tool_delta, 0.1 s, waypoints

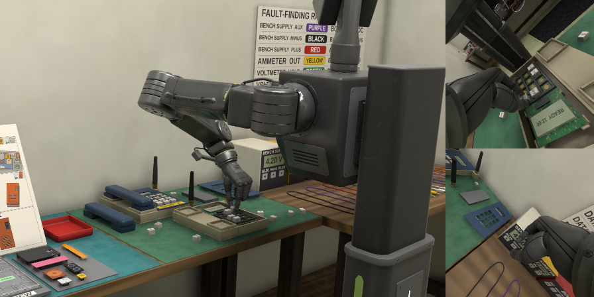R 218 358 1796, 0 100 1, -81 -1 59, 8, tips 13 25 104, 13 55 105, 5 36 62, -8 34 55, -18 32 50. L 55 482 1531, 0 100 0, -71 0 71, 3, tips 12 -28 105, 13 -48 107, 6 -37 56, -8 -34 50, -18 -34 45. Base. Camera 526, 1 21 98, 100 -5 0

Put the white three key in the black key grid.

R499500500500500499499t500501500i500499500m500500500r500500499l500500499 L500499504500499500498t500498499i500503499m500500501r500500500l501501501 B500500500
